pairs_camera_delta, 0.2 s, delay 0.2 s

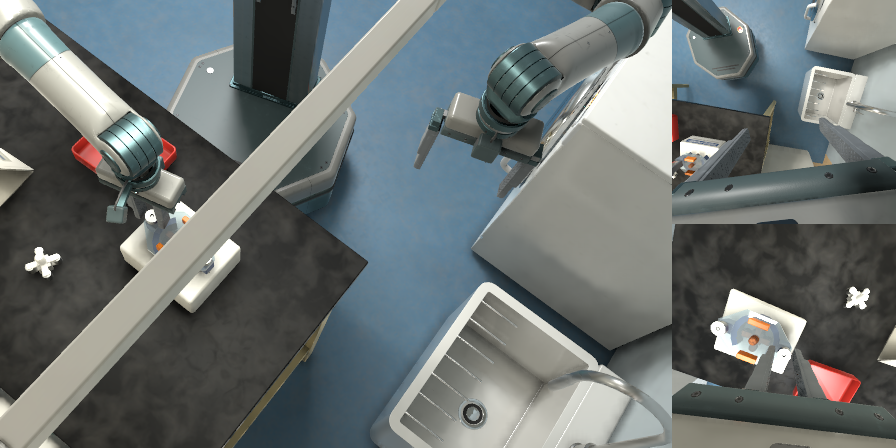R -322 -15 1217, -13 37 92, -92 -40 3, 33. L 198 -79 1094, -13 38 91, 94 33 0, 128. Camera 1282, 13 -38 -92

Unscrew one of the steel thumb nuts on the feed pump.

R: position x=+0 y=+0 z=+0 rotation rx=-8.0 ry=+22.3 rz=+55.1 | L: position x=+0 y=+0 z=+0
